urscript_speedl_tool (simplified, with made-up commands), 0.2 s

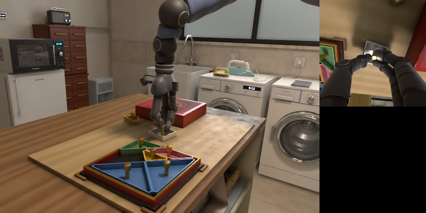R 18 293 792, 0 100 0, 49 0 87, 3, tips 0 -14 177, 15 14 178, -15 10 178. Camera 352, 1 28 96, 100 -3 0

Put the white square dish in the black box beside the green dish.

speedl(in_tool([0.000, 0.002, -0.031, 0.01, 0.00, 0.09]), a=5)
rq_move(255)
set_thumb([0.000, 0.000, 0.000])
set_index([0.000, 0.000, 0.000])
set_middle([0.000, 0.000, 0.000])
